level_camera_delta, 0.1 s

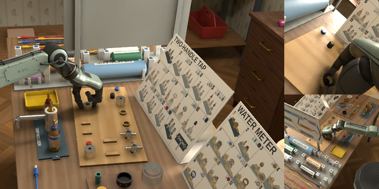R -123 902 1282, 0 100 0, 92 0 39, 17, tips 20 30 149, 20 81 150, 8 52 89, -13 48 80. Base. Camera 929, 5 55 83, 100 -9 0

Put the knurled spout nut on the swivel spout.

R500500500500500500483t501512497i501490497m500500496r500500496 B500500500
